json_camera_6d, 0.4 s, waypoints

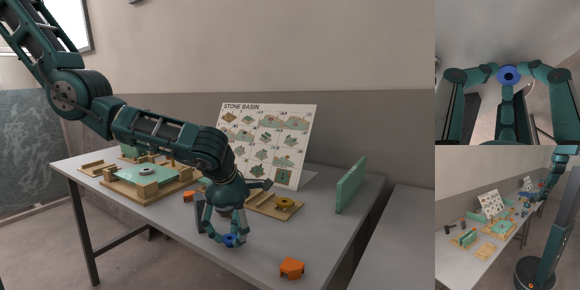R 29 210 589, 7 96 26, -44 26 -86, 30, tips 0 -22 153, 21 12 152, -21 12 152. Base. Camera 383, -7 -96 -26
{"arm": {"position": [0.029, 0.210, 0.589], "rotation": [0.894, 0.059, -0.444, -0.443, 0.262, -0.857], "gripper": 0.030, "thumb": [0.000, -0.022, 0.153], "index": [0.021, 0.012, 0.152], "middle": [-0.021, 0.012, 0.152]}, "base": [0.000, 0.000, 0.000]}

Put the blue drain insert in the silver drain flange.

{"arm": {"position": [0.028, 0.195, 0.586], "rotation": [0.899, 0.054, -0.434, -0.432, 0.268, -0.861], "gripper": 0.015, "thumb": [0.000, -0.018, 0.150], "index": [0.015, 0.008, 0.149], "middle": [-0.016, 0.009, 0.150]}, "base": [0.000, 0.000, 0.000]}
